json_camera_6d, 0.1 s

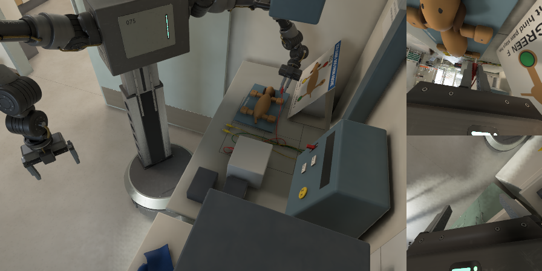R -466 102 898, 0 66 75, 86 -38 34, 110. L 413 -239 1457, -41 91 -1, 87 39 -31, 11. Base. Camera 1873, 1 -66 -75
{"right": {"position": [-0.466, 0.102, 0.898], "rotation": [-0.517, -0.644, 0.564, 0.856, -0.385, 0.345], "gripper": 0.110}, "left": {"position": [0.413, -0.239, 1.457], "rotation": [0.274, 0.136, 0.952, 0.870, 0.387, -0.305], "gripper": 0.011}, "base": [0.000, 0.000, 0.000]}

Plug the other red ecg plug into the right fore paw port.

{"right": {"position": [-0.466, 0.103, 0.898], "rotation": [-0.517, -0.644, 0.564, 0.856, -0.385, 0.345], "gripper": 0.110}, "left": {"position": [0.414, -0.244, 1.462], "rotation": [0.288, 0.156, 0.945, 0.865, 0.381, -0.327], "gripper": 0.000}, "base": [0.000, 0.000, 0.000]}
